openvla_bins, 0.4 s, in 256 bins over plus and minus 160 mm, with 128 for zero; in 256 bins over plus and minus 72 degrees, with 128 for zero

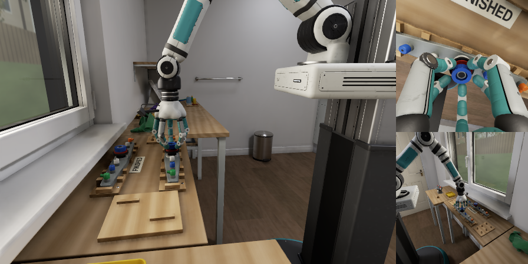R -93 38 744, 0 97 25, 43 -23 87, 43, tips 0 -30 146, 27 -9 146, 17 23 147, -17 24 147, -28 -9 147. Base. Camera 300, 0 -97 -25

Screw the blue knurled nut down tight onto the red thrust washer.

128 128 128 127 52 108 70 128 129 128 128 128 128 128 128 128 128 128 128 129 129 127 128 128 128
